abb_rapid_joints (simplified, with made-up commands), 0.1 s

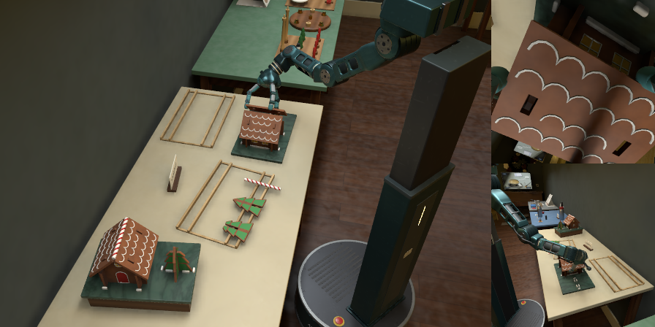R joints 6 39 47 58 -82 148, 535 125 129, -43 58 -69, -80 -60 0, 127, tips 0 -72 153, 62 36 153, -61 35 153. Torso joints 812. Base. Camera -675 1157 1284, 58 -45 -68, -61 -79 0
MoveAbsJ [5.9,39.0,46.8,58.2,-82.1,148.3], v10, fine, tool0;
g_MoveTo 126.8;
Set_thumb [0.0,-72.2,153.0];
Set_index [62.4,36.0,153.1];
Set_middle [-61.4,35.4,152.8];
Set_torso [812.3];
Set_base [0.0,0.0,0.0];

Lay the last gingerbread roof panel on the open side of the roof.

MoveAbsJ [5.7,38.9,45.9,58.3,-81.5,147.6], v40, fine, tool0;
g_MoveTo 112.3;
Set_thumb [0.0,-66.5,153.7];
Set_index [53.4,30.6,154.6];
Set_middle [-52.0,30.1,154.4];
